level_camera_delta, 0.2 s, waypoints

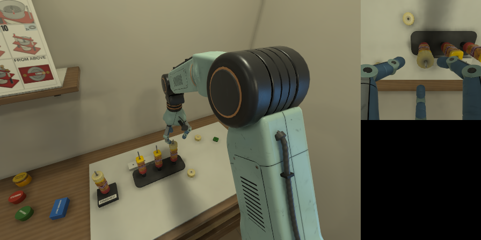R -24 479 503, -1 100 0, -100 -1 7, 64, tips 0 -40 147, 34 20 147, -36 21 146. Base. Camera 695, 0 61 79, 100 0 0

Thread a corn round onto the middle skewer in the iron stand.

R524486532500500500503t500498500i503501500m499500500 B500500500
